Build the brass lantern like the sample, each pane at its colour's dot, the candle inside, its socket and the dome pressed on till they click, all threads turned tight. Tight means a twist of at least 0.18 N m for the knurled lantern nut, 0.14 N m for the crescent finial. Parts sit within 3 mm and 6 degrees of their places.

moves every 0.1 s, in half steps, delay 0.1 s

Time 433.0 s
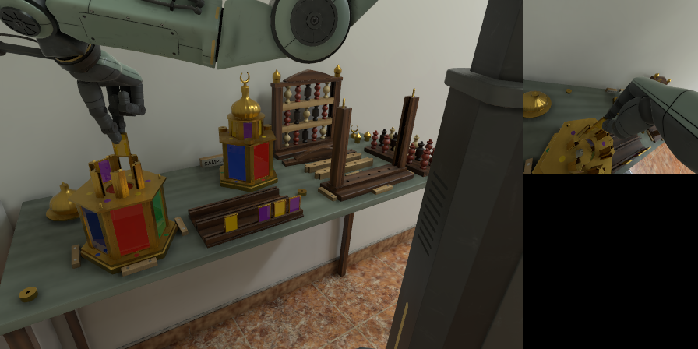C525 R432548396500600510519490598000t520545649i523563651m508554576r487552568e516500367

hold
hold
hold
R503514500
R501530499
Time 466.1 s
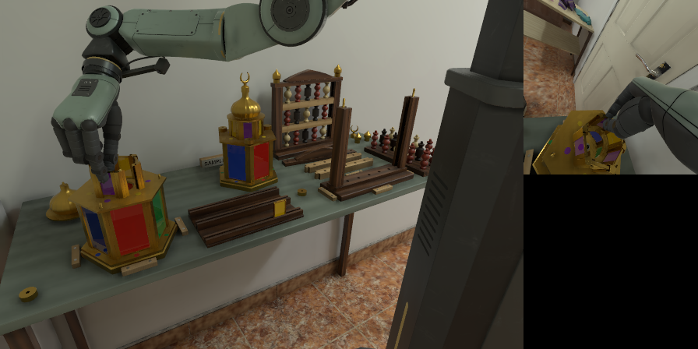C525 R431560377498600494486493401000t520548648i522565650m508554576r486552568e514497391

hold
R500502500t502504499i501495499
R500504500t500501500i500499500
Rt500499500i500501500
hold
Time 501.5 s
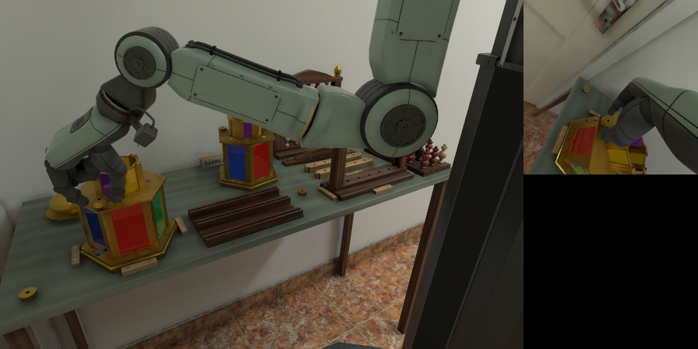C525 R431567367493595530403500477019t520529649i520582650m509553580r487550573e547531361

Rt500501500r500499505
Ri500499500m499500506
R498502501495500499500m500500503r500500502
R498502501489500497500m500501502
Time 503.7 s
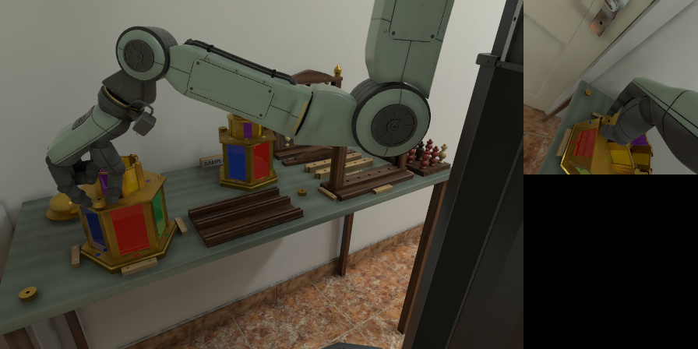C525 R431568367495598520403500477008t520536648i521574650m508552587r487548577e545531361

Rm500500496r500500497
R500498500i501492498m500500496r500500497
Rm500500496r500501497
hold
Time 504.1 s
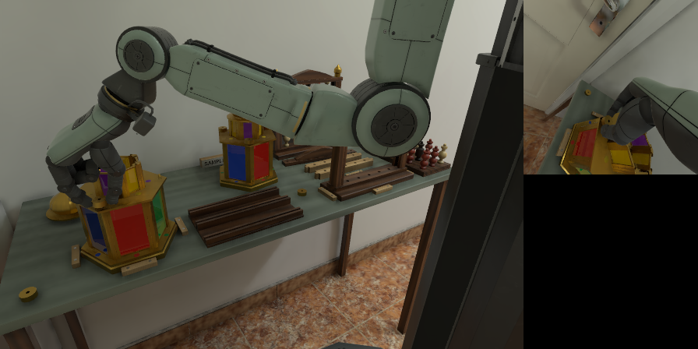C525 R431568367495598520403500477008t520536648i521574650m508552582r487548573e545531361

Rm500500496r500501497
hold
Rm500500497r500501497
hold
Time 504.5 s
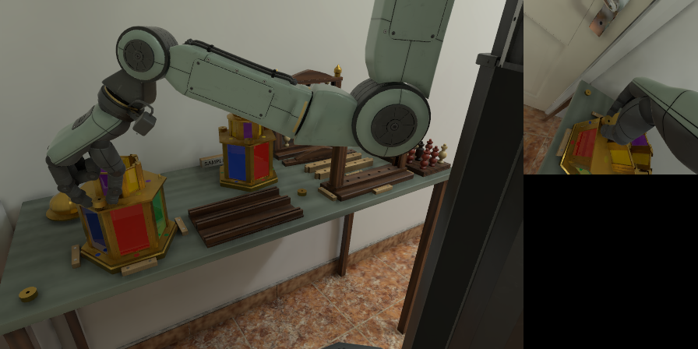C525 R431568367495598520403500477008t520536648i521574650m508552578r487550569e545531361

Rm500501498r500502499
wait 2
Rt501505499i501495499m500499502r500499501
Rt500496500i500504500m500499503r500499502
Rt498495500i501505500m500499504r500499503
R500500500t493497500i506503500m500500503r500499503
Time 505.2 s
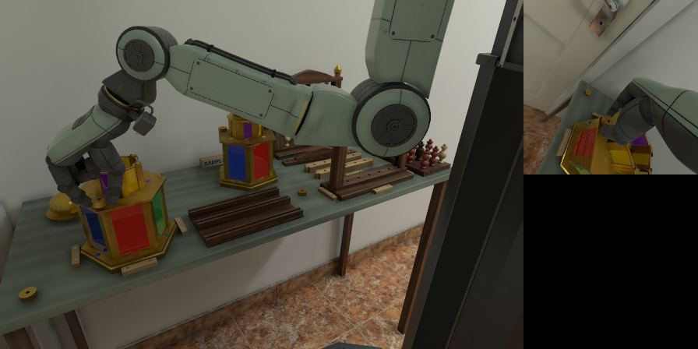C525 R431568367495598520403500477010t520535649i521575650m508552578r487551569e545531361

Rt487502500i512498500m500500503r500499503
Rt485507500i515493500
Rt489509500i510492500m500500502r500500502
Rt497509500i503492499m500500502
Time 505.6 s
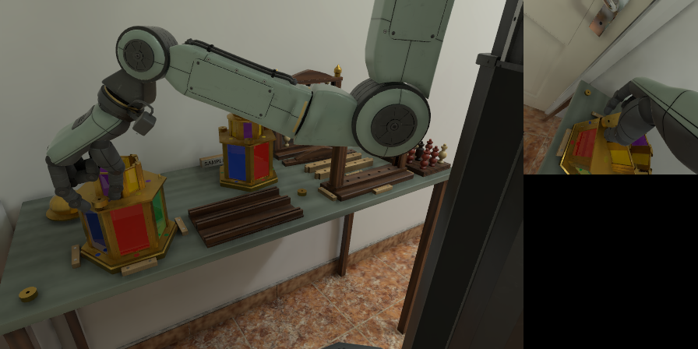C525 R431568367495598520403500477010t507534649i533575650m508552582r487550572e545531361

Rt504510499i496490498
Rt508510499i494489497r500500501
Rt509506499i495493498m500500501
Rt509505500
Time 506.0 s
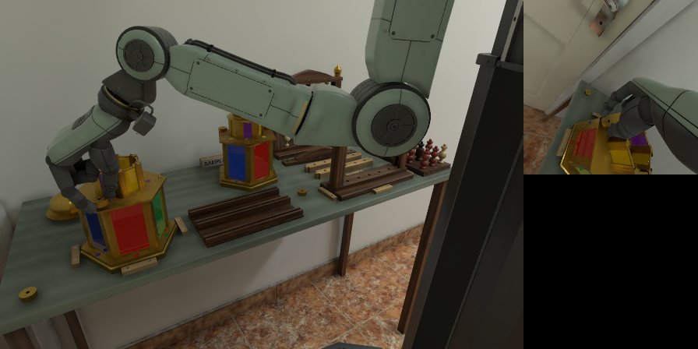C525 R431568367495598520403500477000t505542649i535567650m508552583r487550574e545531361

Rt509505499i495494497
Rt510505499i494495497
Rt512506498i494495497r500500501
Rt513506498i494494497m500500501
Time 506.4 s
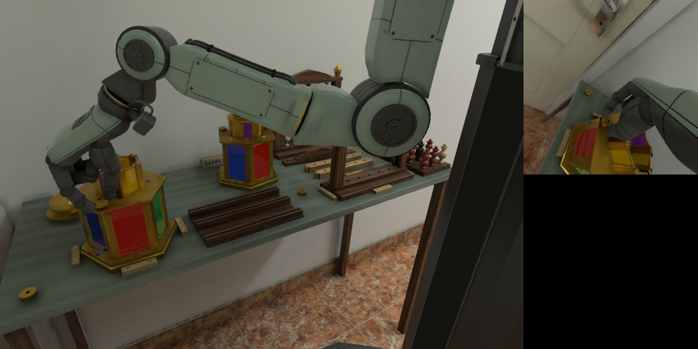C525 R431568367495598520403500477002t507540649i532569650m508552584r487550574e545531361

Rt512508498i494493497
Rt511509498i494491497
Rt510510497
Rt505499500i497500500
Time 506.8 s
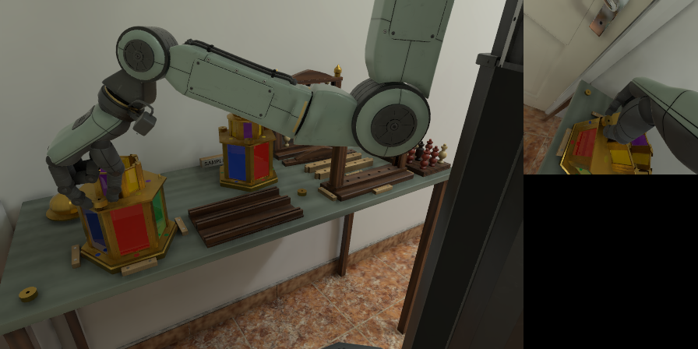C525 R431568367495598520403500477008t514536649i524574650m508552585r487550575e545531361

Rt504496500i500503500
Rt502496500i500504500
Rt497498500i504502500
Rt490501500i510499500
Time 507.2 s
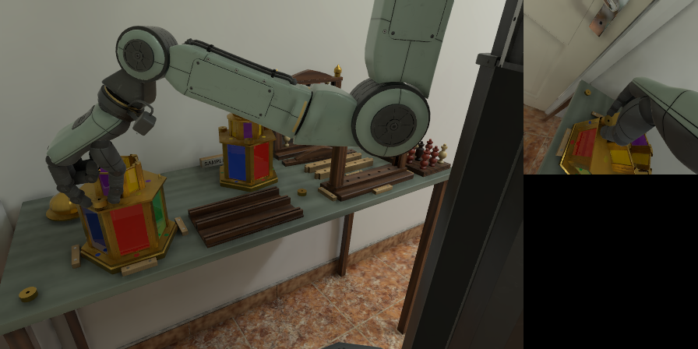C525 R431568367495598520403500477013t519532649i521577650m508552585r487550575e545531361

Rt485506500i514494500
Rt486508499i513492499
Rt494509499i506492499
Rt502509499i499491498
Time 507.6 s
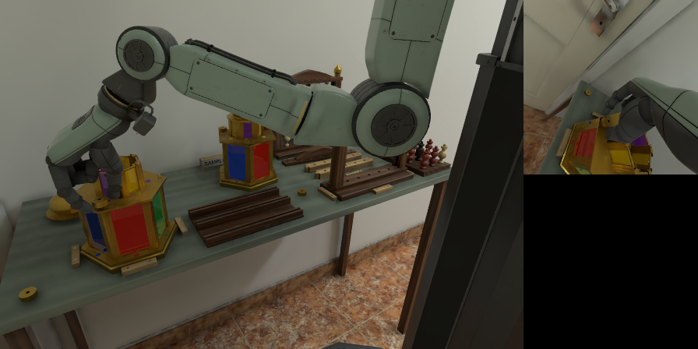C525 R431568367495598520403500477007t504536649i536572650m508552585r487550575e545531361

Rt507510500i494490498
Rt510507500
Ri495493498
Rt509506499i495493497
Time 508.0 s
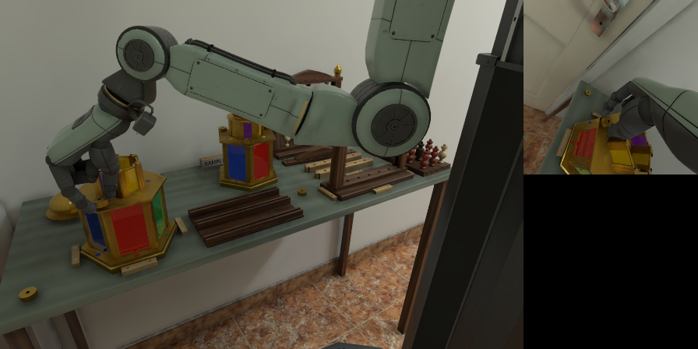C525 R431568367495598520403500477000t505541649i535568650m508552585r487550575e545531361

Rt510506499i494494497
Rt512506499i494494497
Rt513506498i494494497
Rt513507498i494493497
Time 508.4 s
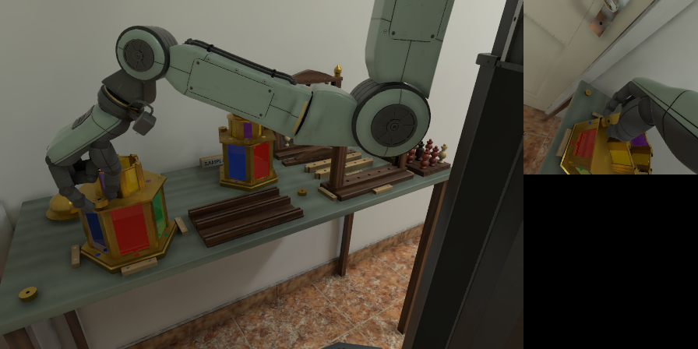C525 R431568367495598520403500477004t508538649i530571651m508552585r487550575e545531361

Rt513508497i494491496
Ri495490496
Rt504499500i496500499
Rt503497500i499502499
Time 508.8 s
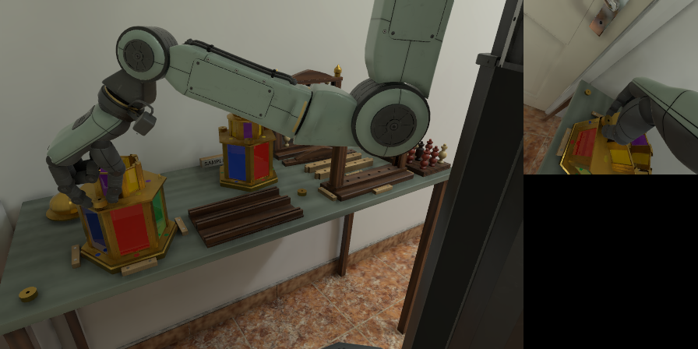C525 R431568367496598520403500477008t518536648i521574650m508552585r487550575e545531361

Rt501495500i500504500
Rt499496500i502503500
Rt492499500i507501500
Rt487504500i513496500
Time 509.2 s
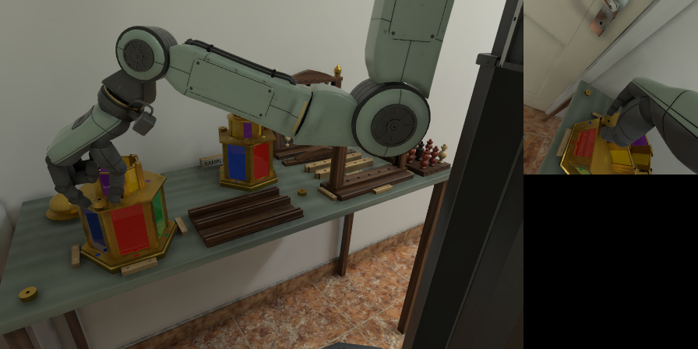C525 R431568367495598520403500477015t518531648i522578650m508552585r487550575e545531361

Rt485508500i514492500
Rt491509500i509492500
Rt499509500i502491499
Rt506510499i496490498
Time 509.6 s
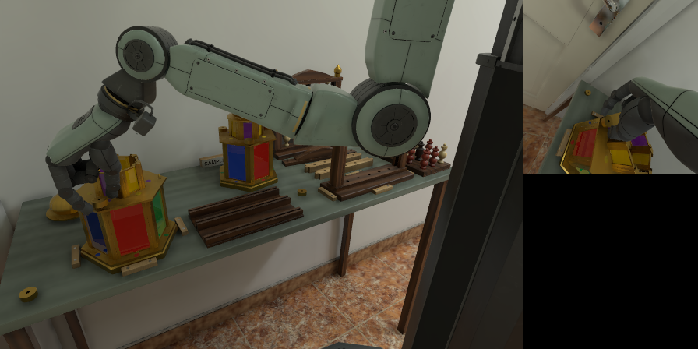C525 R431568367495598520403500477003t503539649i538570650m508552585r487550575e545531361

Rt508510499i494490497
Rt509506500i495494498
Ri495494498
Rt510505499i495495498
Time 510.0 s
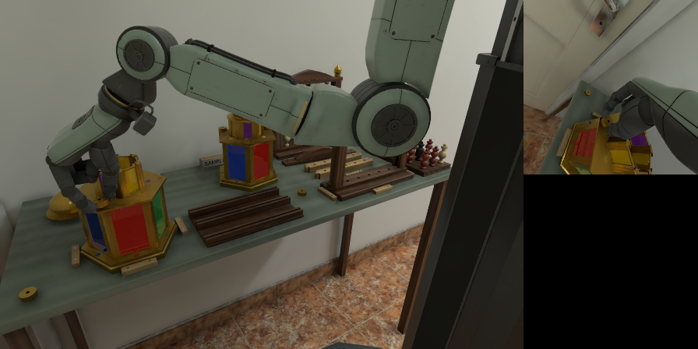C525 R431568367495598520403500477000t506542649i534567650m508552585r487550575e545531361

Rt510505498i494495497
Rt511506498i494494497
Rt512507498i494493497
Rt511508498i494492497
